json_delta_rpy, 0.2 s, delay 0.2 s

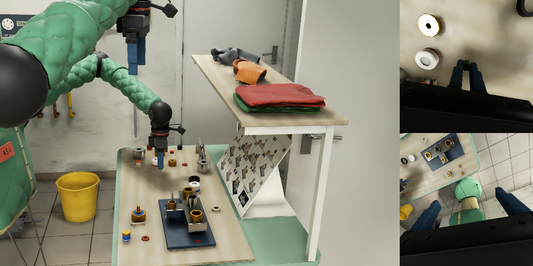R 537 -94 1377, 0 0 -100, 0 -100 0, 110. L 538 397 889, 0 0 -100, 18 -98 0, 14. Camera 713 -1147 1593, -2 94 -35, 100 3 3

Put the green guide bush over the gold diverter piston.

{"right": {"position": {"x": 1.1, "y": -0.1, "z": -0.5}, "rotation": {"roll": 0.0, "pitch": 0.1, "yaw": 0.1}}, "left": {"position": {"x": 11.4, "y": -50.0, "z": 15.7}, "grip": 0.11}}
